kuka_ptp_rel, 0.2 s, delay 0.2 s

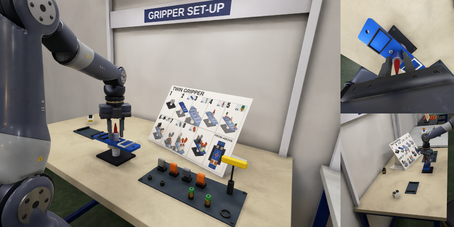R joints -17 16 93 0 71 -42, 424 113 96, -1 0 -100, 86 -51 0, 31. Torso joints 406. Base. Camera -42 -423 373, 82 51 -26, 54 -84 5

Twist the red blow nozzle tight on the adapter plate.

PTP_REL {A1 -0.06, A2 0.04, A3 -0.08, A4 -0.26, A5 0.12, A6 -21.95}
